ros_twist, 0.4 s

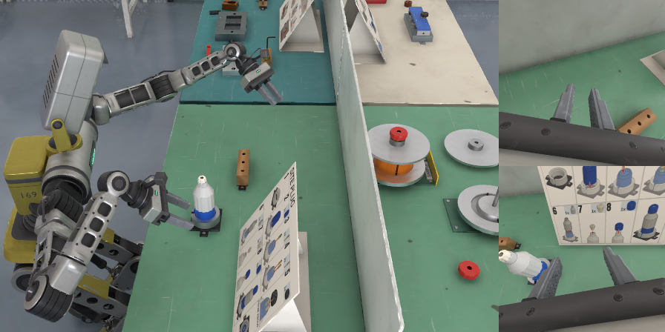R 378 -298 194, 76 6 -64, 8 -100 0, 63. L 680 212 181, 57 -59 -57, -72 -70 0, 23. Base. Camera 442 -1343 1214, 7 76 -64, 99 -11 -2

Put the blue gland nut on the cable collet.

right_twist: {linear: {x: -0.044, y: -0.225, z: -0.059}, angular: {x: 0.00, y: 0.01, z: -0.67}}
right_gripper: {position: 0.063}
left_twist: {linear: {x: 0.000, y: 0.000, z: 0.000}, angular: {x: 0.00, y: 0.00, z: 0.00}}
left_gripper: {position: 0.023}
cmd_vel: {linear: {x: 0.000, y: 0.000}, angular: {z: 0.000}}
